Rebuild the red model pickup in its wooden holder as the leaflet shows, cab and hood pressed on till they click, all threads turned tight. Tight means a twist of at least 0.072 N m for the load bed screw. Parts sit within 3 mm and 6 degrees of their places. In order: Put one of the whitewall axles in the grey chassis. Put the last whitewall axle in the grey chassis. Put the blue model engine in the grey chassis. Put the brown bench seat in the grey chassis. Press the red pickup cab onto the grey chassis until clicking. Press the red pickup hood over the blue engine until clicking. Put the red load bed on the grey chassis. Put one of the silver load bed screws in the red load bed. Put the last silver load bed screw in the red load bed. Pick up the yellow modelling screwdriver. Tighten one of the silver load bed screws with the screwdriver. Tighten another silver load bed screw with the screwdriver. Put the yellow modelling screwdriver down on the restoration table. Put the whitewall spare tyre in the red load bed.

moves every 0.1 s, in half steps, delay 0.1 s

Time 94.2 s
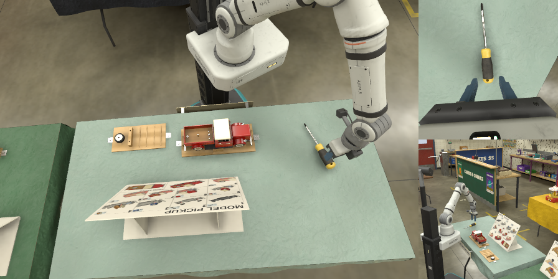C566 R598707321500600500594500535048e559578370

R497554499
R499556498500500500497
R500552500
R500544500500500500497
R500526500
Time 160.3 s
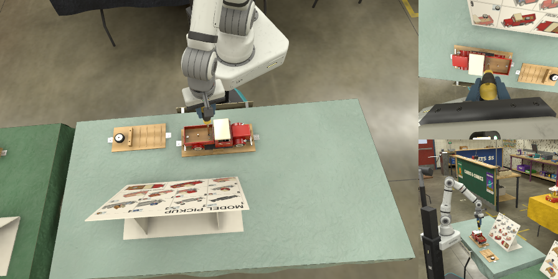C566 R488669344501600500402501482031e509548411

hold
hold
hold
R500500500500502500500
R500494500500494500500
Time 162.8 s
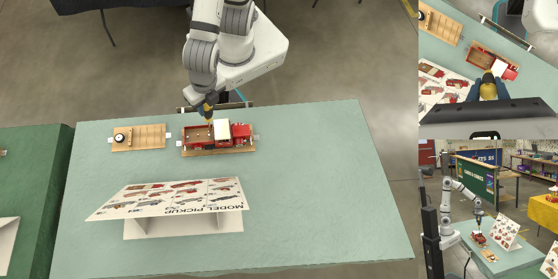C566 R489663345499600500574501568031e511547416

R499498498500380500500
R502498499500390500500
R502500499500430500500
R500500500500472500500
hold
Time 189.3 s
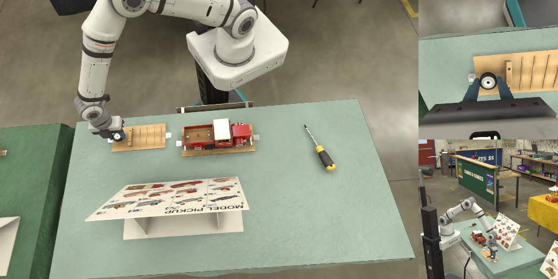C566 R396716347500600500600500507039e448587383

R592436496
R621464496
R635480494
R639486493
R639486493
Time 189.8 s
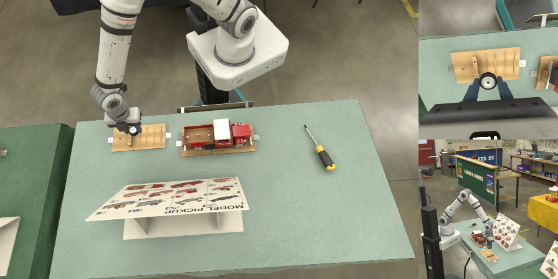C566 R421702346499600500600501507039e466570385

R639488493
R640488494
R640488494
R637486493
R628490493
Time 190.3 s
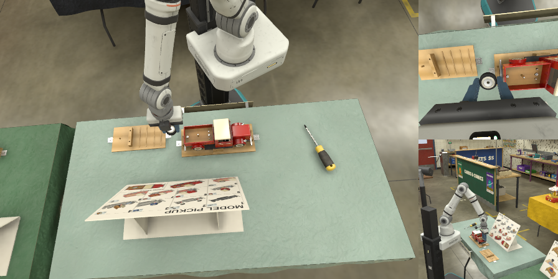C566 R458698345499600500600501507039e486560386

R592510494
R551528497
R519524498
R506510499499500498500
hold
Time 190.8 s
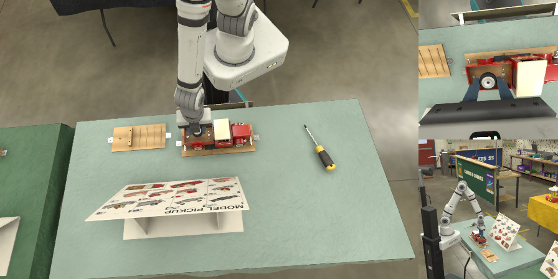C566 R478700344499600501600501507039e495559384

hold
R497506499
R497512499
R499518498498500501500
R499520498
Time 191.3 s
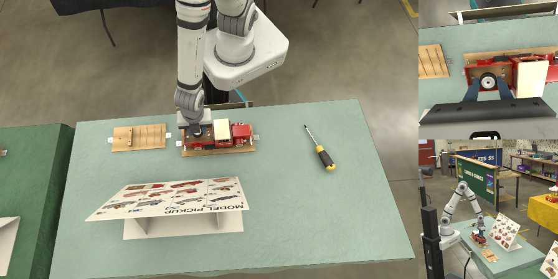C566 R478702344500600500600500507039e494560382

R500520500
R500518500
R500518500
R500516500
R500510500
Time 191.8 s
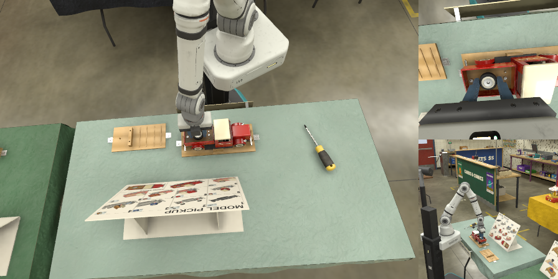C566 R478707344500600499600500507039e493563378

hold
hold
R500504500500500500510
R500504500500500500506
hold
hold
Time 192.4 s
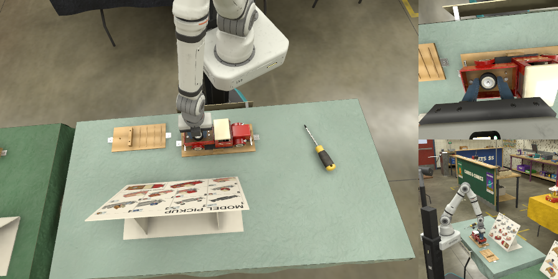C566 R478708344500600499600500507045e492563377

R500486500
R501466502
R501440502
R501416502
R500400500
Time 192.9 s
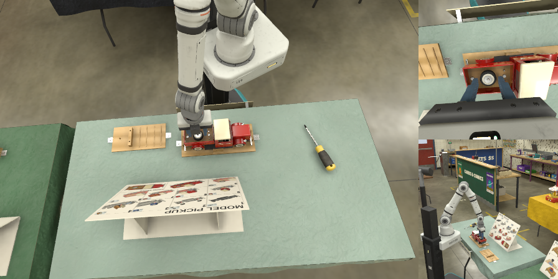C566 R478702344500600499600500507045e495560382

R500396500
R500410500
R500432500
R500458500
R499482498
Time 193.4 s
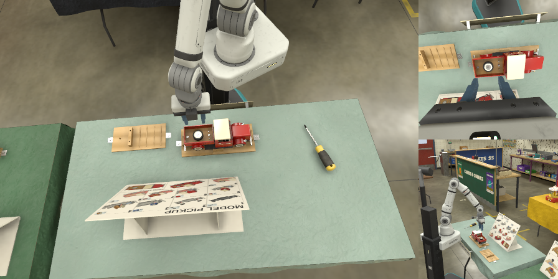C566 R478678344500600499600501507045e503551402

R500496500
hold
hold
R500500500
hold
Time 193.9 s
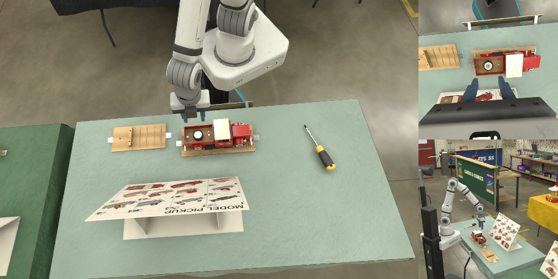C566 R478676344500600499600500507045e504550404

hold
hold
hold
hold
hold
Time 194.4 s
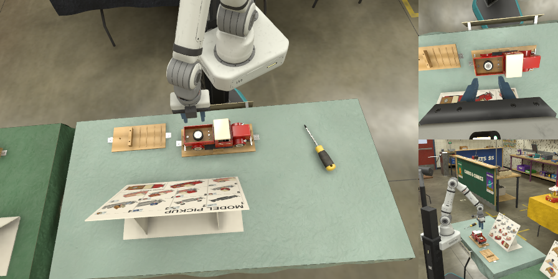C566 R478676344500600499600500507045e504550404

done
